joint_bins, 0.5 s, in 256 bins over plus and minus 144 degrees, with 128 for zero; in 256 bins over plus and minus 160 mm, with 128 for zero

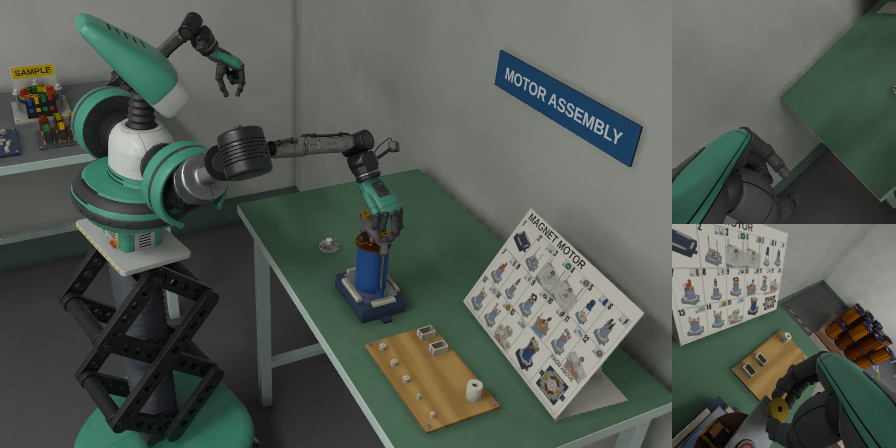R joints 14 130 -15 113 90 -83 108, 373 -526 235, -1 0 -100, -2 -100 0, 17, tips 17 28 124, 25 61 125, 6 60 125, -10 41 57, -22 41 52. L joints 84 58 -35 123 -94 101 -146, 411 184 338, -1 0 -100, -91 42 1, 8, tips 15 -31 124, 15 -63 126, 7 -44 74, -10 -40 66, -22 -39 59. Torso joints 261. Base. Camera -631 -1512 1161, 55 64 -54, 77 -64 3

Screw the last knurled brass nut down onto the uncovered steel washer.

102 132 140 102 154 109 165 7 127 128 128 128 128 128 128 130 129 127 129 127 128 128 128 128 128 128 128 128 128 128 19 128 128 128 128 128 128 128 128 128 128 128 128 128 128 128 128 128 128 128
